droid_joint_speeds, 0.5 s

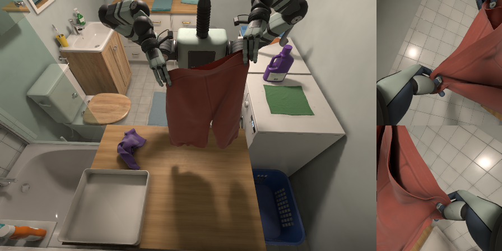R joints 162 48 64 113 54 -16 -23, 467 -138 1385, 24 30 -92, 93 22 31, 0, tips 19 57 94, 18 70 108, 4 32 102, -11 56 102. L joints 160 37 82 99 76 -10 -51, 463 140 1476, 49 9 -87, -80 44 -40, 0, tips 20 -59 94, 16 -69 108, 5 -29 99, -10 -56 103. Torso joints 839. Base. Camera 983 -41 1821, -58 -2 -81, -4 100 0

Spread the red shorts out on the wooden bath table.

[0.07, -0.19, 0.17, -0.11, 0.36, 0.01, 0.00, 1.00, 0.000, 0.000, 0.000, 0.000, 0.000, 0.000, 0.000, 0.000, 0.000, 0.000, 0.000, 0.000, 0.08, 0.00, -0.09, 0.10, 0.05, -0.04, 0.43, 1.00, 0.000, 0.000, 0.000, 0.000, 0.000, 0.000, 0.000, 0.000, 0.000, 0.000, 0.000, 0.000, 0.000, 0.000, 0.000, 0.000]
